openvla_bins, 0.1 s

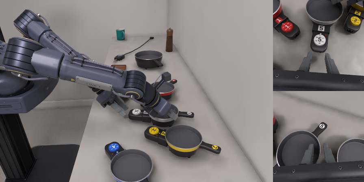R 128 87 776, 61 47 64, 52 37 -77, 24. L -51 78 860, 64 71 30, -15 49 -86, 34. Camera 1335, -4 -88 -47

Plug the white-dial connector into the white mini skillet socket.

124 120 125 128 128 128 56 126 116 127 128 128 128 79
